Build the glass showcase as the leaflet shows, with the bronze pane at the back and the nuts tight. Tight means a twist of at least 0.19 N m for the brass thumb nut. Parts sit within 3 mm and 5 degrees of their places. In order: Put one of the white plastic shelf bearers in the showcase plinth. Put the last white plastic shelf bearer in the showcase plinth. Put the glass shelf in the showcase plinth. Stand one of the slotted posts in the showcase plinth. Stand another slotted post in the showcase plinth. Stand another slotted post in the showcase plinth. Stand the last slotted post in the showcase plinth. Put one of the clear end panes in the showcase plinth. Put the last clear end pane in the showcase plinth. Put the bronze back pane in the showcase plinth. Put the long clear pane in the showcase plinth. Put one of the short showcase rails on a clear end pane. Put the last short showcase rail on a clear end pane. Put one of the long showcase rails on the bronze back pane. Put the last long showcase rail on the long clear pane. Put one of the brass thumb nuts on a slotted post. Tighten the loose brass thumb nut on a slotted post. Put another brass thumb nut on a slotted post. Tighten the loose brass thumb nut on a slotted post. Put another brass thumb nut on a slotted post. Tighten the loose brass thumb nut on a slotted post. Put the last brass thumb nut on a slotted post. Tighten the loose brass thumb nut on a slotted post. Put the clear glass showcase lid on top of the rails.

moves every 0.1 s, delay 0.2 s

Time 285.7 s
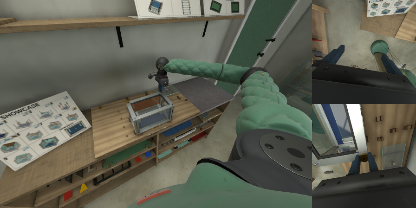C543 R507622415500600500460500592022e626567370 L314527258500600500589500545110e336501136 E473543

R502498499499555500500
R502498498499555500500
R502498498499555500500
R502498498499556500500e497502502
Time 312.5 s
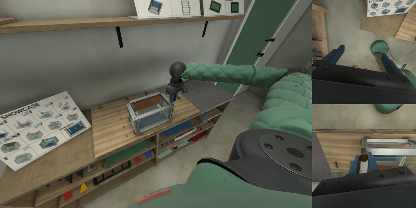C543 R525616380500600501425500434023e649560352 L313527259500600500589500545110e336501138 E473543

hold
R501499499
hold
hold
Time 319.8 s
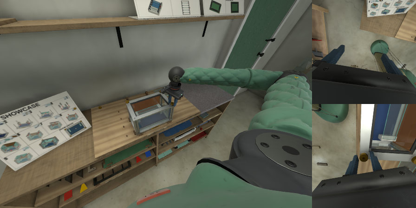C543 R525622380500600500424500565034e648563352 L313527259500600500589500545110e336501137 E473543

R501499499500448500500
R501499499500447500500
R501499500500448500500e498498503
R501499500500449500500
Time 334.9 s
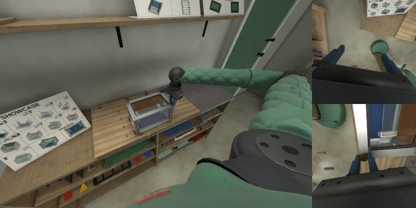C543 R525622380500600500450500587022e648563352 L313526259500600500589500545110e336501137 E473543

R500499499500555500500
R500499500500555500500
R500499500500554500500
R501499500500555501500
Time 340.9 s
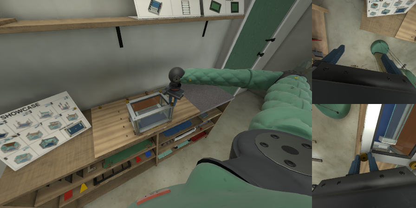C543 R525623380500600500429500571023e648563352 L313526259500600500589500545110e336501137 E473543

R501499500500545500500
R501499500500539500500
R501499500500536500500
R501499500500534500500
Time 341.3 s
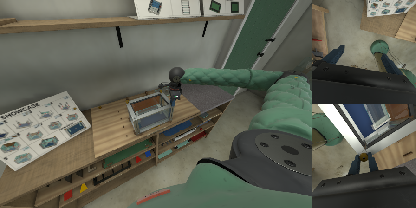C543 R525623380500600500497500600023e648563352 L313526259500600500589500545110e336501137 E473543

R501499500500534501500
R501499500500534501500
R501499500500534500500e498499503
R501499500500534500500
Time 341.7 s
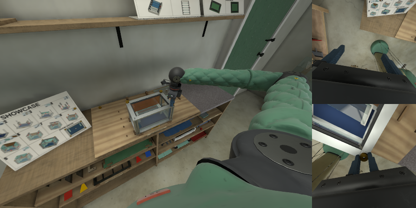C543 R525623380500600500547500588023e648564352 L313526259500600500589500545110e336501137 E473543

R501499500500534500500
R501499500500534500500
R501499500501534500500
R501499500501535500500
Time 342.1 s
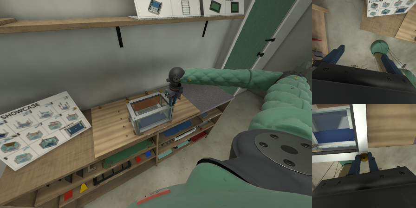C543 R525622380500600500585500553023e648563352 L313526259500600500589500545110e336501138 E473543

R501499499500535500500
R501499499500534500500
R501499499500534500500
R501499499500535500500e498498503
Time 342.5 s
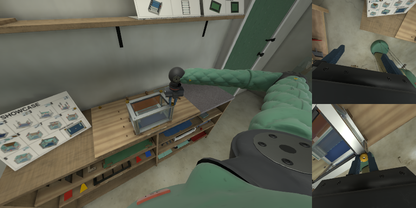C543 R525622380500600500600500504023e648564352 L313526259500600500589500545110e336501137 E473543

R501499499500534501500
R501499499500534501500
R501499499500535500500
R501499499500534500500
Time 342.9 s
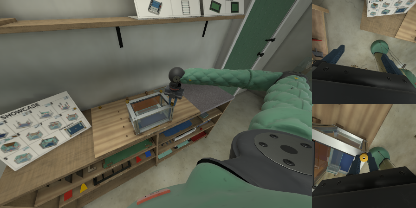C543 R525623380500600500589500454023e648564352 L313526259500600500589500545110e336501137 E473543

R501499499500525500500
R501499499500491500500
hold
hold
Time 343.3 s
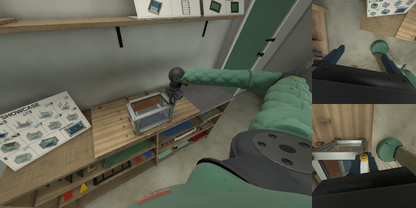C543 R525623380500600500565500424023e648564352 L313526259500600500589500545110e336501137 E473543

hold
hold
R501499499500503500500
R501499499500506500500
R501499499500505500500
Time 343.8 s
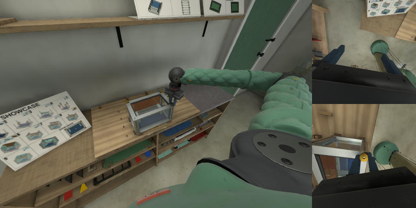C543 R525623380500600500575500433022e648564352 L313526259500600500589500545110e336501137 E473543

R501499499500503500500
hold
hold
R501499500500501500516
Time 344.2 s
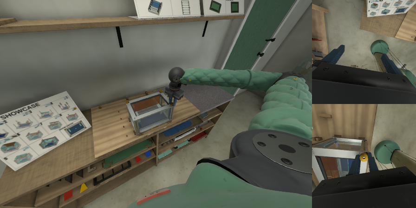C543 R525623380500600500571500430022e648565352 L313526259500600500589500545110e336501137 E473543

hold
hold
hold
hold
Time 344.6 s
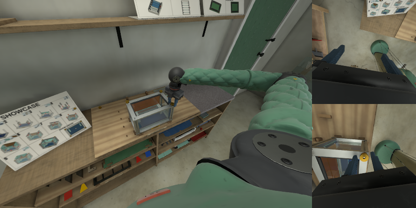C543 R525623380500600500571500429038e648565352 L313526259500600500589500545110e336501137 E473543

hold
R501492499
R499483499500499500500
R492474501500494500500
R481472503500486501500
R468480506500474500500e468505530
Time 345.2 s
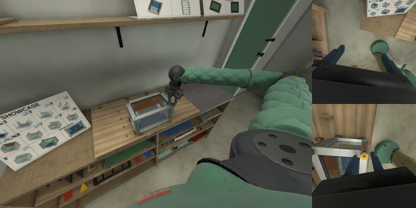C543 R525619380500600500571500430038e648564353 L313526259500600500589500545110e336501137 E473543

R457491509500462500500e457509537
R451500510500457500500e450514538
R448502510501456500500e447513537
R448503509501455501500
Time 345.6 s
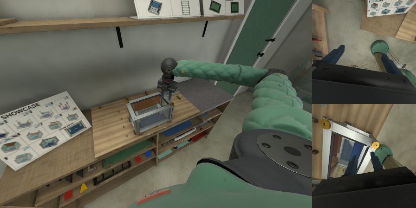C543 R511611383500600500592500461038e635566364 L313526259500600500589500545110e335501138 E473543

R449502509500456501500
R450502509500457501500
R450502509501456501500
R449503510501456501500e444503522
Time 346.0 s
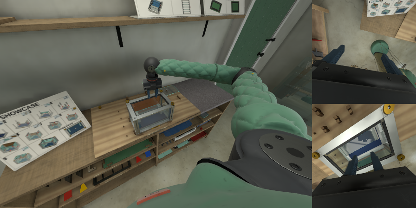C543 R488612387500600500596500527038e614570378 L314526258500600500589500545110e336501137 E473543

R448503511501456500500
R450502511501457501500
R449503510500455501500
R450502510500456501500
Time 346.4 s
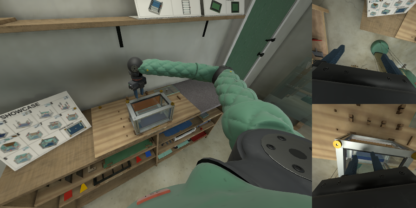C543 R465614392500600500559500581038e591572387 L314526258500600500589500545110e336501137 E473543

R450501510501457501500
R448502510501456501500
R449502510501456501500
R449502510501456501500
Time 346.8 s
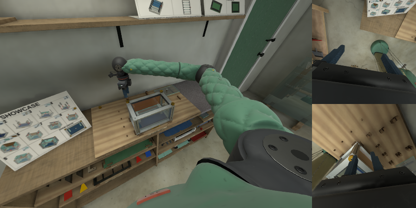C543 R442616396500600499495500600038e569573392 L314526258500600500589500545110e337501136 E473543

R450502510501456501500
R450503511501456500500
R450502511501457501500
R449502510500456501500
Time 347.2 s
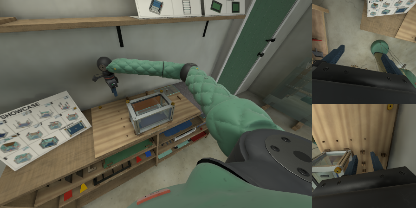C543 R419618401500600499434500575038e546571393 L314526258500600500589500545110e337501136 E473543

R449503511500455501500
R453505510501456501500
R457509509501457501500
R463517508501461501500
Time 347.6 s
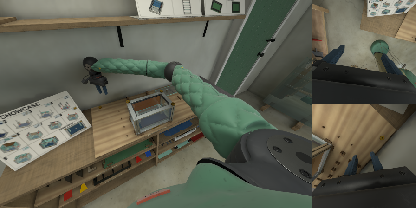C543 R396619405500600499402500517038e523568391 L315526258500600500589500545110e338500136 E473543

R469526507501466501500
R477539506501480501500
R484551504
R493553503
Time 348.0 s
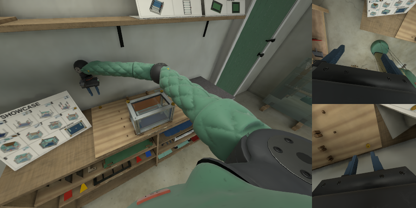C543 R379627409500600499409500459038e505569385 L315526258500600500589500545110e338500136 E473543

R499550501
R502535500
R503520500
R503509499
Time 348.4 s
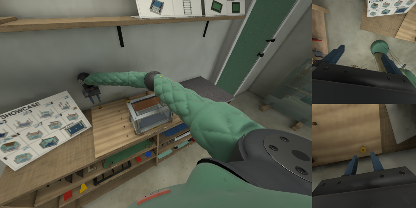C543 R374650410500600499412500453038e497579380 L315526258500600500589500545110e338500136 E473543

R502501499
hold
hold
R502503502
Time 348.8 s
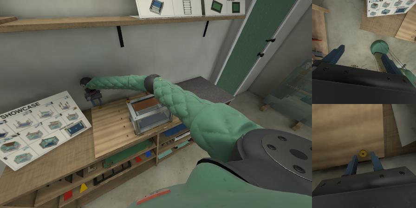C543 R374656410500600500411500454038e497582379 L315526258500600500589500545110e338500136 E473543

R503508504
R503513503
R502516502
R502514500
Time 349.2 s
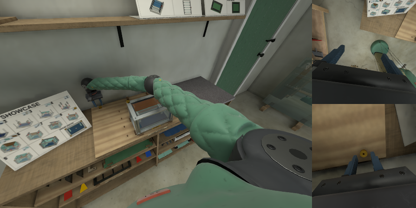C543 R374659411500600500411500454038e497583379 L315526258500600500589500545110e338500136 E473543

R502510500
R501504500
R501500499
hold
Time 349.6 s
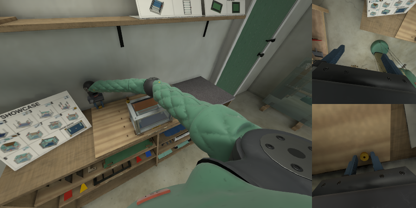C543 R375665412500600500411500454038e496586378 L315526258500600500589500545110e338500136 E473543

R502498499500500499462
hold
hold
hold
